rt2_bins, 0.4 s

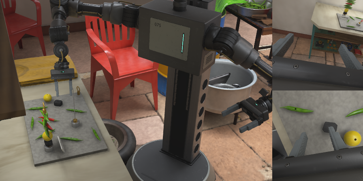R 497 -350 68, 31 32 -89, 71 -70 -1, 52. L 396 459 197, 80 -52 -30, -55 -83 -5, 110. Camera 1588 829 1040, -70 -49 -52, -58 81 2

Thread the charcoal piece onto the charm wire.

0 137 120 126 150 105 80 134 128 128 128 128 128 128 0
